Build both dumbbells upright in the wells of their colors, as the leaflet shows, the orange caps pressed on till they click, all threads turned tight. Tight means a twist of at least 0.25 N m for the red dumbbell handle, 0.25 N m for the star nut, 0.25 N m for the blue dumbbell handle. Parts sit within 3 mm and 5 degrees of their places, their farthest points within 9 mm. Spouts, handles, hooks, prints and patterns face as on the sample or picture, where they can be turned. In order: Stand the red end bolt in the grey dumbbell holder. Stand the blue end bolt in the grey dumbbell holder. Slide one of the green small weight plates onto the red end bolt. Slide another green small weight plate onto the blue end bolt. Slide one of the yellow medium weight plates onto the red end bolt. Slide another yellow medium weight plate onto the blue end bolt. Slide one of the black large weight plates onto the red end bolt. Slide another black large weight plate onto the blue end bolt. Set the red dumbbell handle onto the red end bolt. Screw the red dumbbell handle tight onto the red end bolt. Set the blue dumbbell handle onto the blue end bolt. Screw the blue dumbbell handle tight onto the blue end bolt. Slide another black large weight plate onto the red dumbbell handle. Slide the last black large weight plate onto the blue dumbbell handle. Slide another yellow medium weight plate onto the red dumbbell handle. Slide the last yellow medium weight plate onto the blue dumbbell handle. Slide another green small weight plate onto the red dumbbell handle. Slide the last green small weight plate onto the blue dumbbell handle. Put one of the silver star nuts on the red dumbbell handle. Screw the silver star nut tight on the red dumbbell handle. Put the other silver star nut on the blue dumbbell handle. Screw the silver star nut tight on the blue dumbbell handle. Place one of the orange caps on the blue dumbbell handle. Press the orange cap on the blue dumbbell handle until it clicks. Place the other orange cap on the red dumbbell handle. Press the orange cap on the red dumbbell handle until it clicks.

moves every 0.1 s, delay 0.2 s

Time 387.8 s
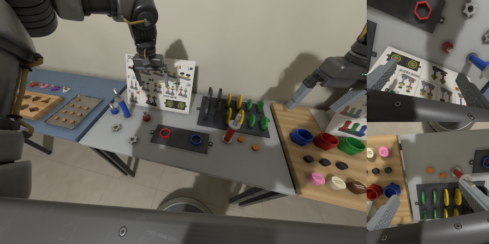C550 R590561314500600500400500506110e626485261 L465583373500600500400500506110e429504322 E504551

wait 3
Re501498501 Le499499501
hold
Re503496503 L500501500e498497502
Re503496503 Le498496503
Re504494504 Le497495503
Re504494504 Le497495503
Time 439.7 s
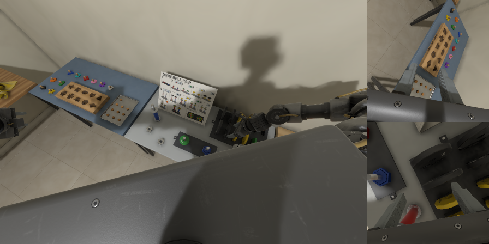C561 R579681331476596518558500581084e640573302 L321619317457571556506440580040e340551218 E486562

R559508520489495484500
R559509520490495483500
R559511520490494483500
R558513521491494483500
R556516520491494483500
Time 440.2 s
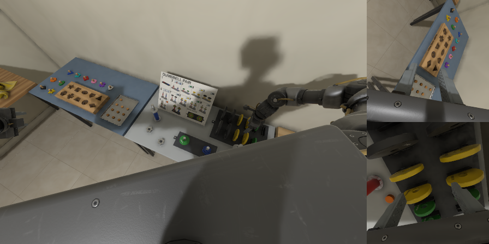C561 R611685342505600497549500587084e635571311 L321619317457571556506440580040e340551218 E486562

R552519519492495484500
R543519516494496486500
R532517512496497489500
R518510507498498493500
R507504502499499497500
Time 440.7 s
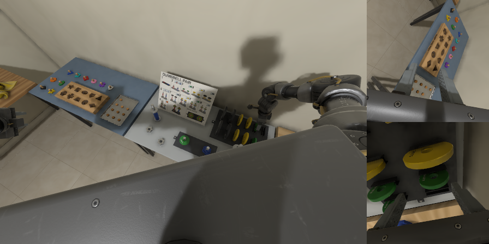C561 R633693350527595487542500591084e624578320 L321619317457571556506440580040e340551218 E486562

hold
hold
hold
R500507502
R500516503
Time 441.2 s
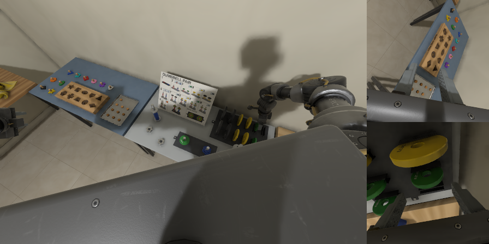C561 R636694351531594486540500591084e619582322 L321619318457571556506440580040e340551218 E486562

R500527502
R500533500
R499527500
R500517500
R501507500
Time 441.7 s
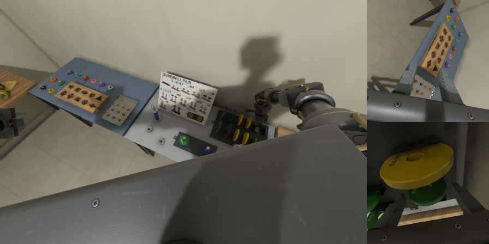C561 R636706351531594486541500591084e610593323 L321619317457571556506440580040e340551218 E486562

hold
hold
R500500501500499500460
R500500501500499500460
R499500500500500500460
R500499500500500499460
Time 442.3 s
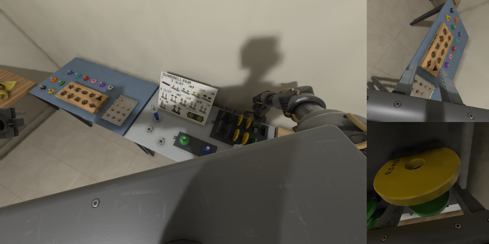C561 R636708351531594486540500592084e608595323 L321619317457571556506440580040e340551218 E486562

R500499500500500500490
R500499500500500500490
R500499500500500500490
hold
hold
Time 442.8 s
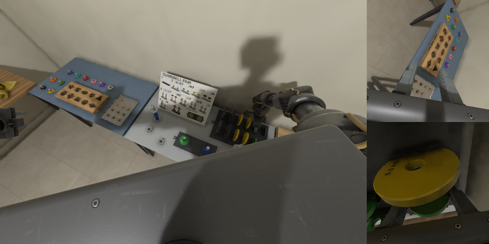C561 R636708351532594486540500592070e608595323 L321619317457571556506440580040e340551218 E486562

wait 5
R500499499
hold
hold
hold
R500486500
R500473500
R498459500
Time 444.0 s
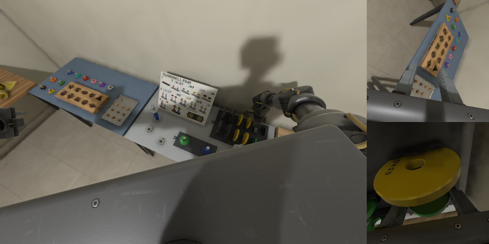C561 R636708351532594486540500592070e608595323 L321619317457571556506440580040e340551218 E486562

R493453498501501501500
R480454497502502505500
R466460495504504509500
R456468494506505513500
R452472494507506515500e524477483
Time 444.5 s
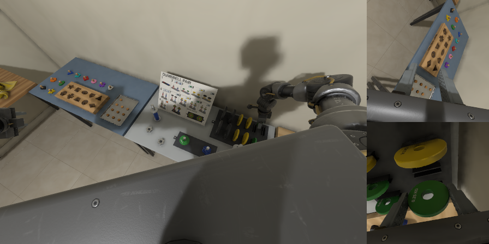C561 R633690351529595488541499591070e622578321 L321619317457571556506440580040e340551218 E486562

R450476492508506517500e523481480
R449478492509506517500e521485479
R448480490509506517500e519489479
R447481490509506517500
R448482489510506516500
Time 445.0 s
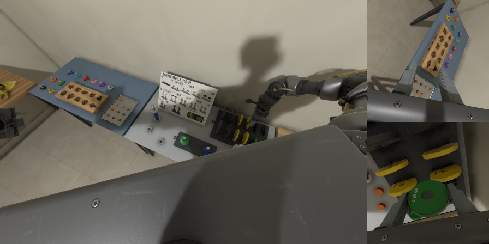C561 R607676347502600500550499587070e637566310 L321619317457571556506440580040e340552218 E486562

R448484488510507516500
R447486486511507516500
R447488485511506516500
R449490483511506516500
R448492481512506516500
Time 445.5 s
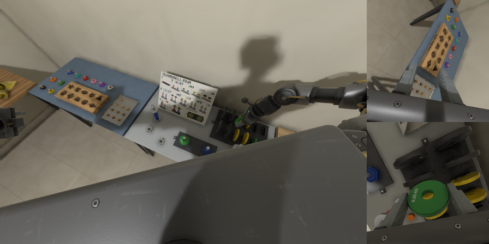C561 R584668342479596517559499581070e641565303 L321619317457571556506440580040e340551218 E486562

R449496479512506516500
R451499477512506515500e494527496
R454505475513506515500
R458510473513506514500
R464517471513506514500
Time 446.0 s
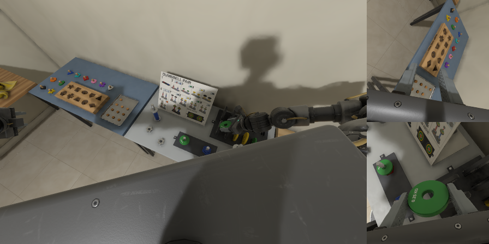C561 R556665331456581540567500574070e641576298 L321619317457571556506440580040e340551218 E486562

R471523470514507513500
R478531470514507512500
R484536472515507512500
R490539477515507512500
R494540480514506511500
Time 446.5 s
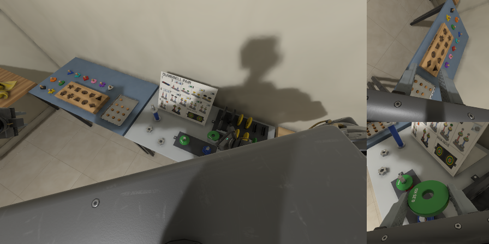C561 R541676317446558561575500566070e629607286 L321619317457571556506440580040e340551218 E486562

R497536486512505509500e465540470
R498529490510504507500
R499517495
hold
hold
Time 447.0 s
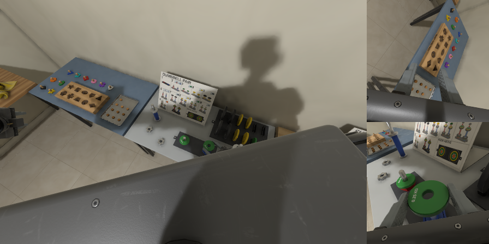C561 R539692311444535575580500560070e616623273 L321619317457571556505440580040e340551218 E486562

hold
R500502500
R501505500501500499500
R501507500
R501509500
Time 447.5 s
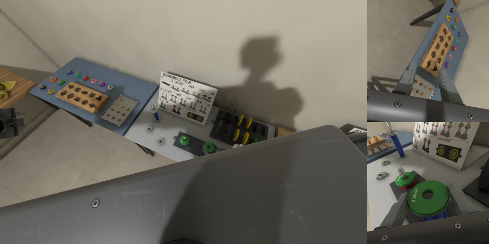C561 R539694310444534576581500559070e614625272 L321619317457571556506440580040e340551218 E486562

R500516500
R500522499
R500525499
R500524499
R500518500
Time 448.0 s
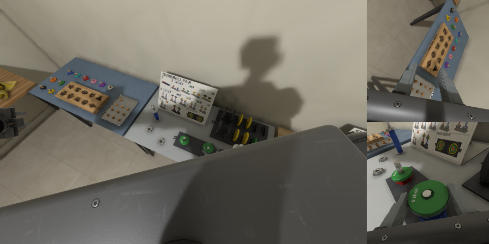C561 R539702310445534576581499559070e608629268 L321619317457571556506440580040e340551218 E486562

R500510500500501500514
R500504500
hold
hold
R500500500
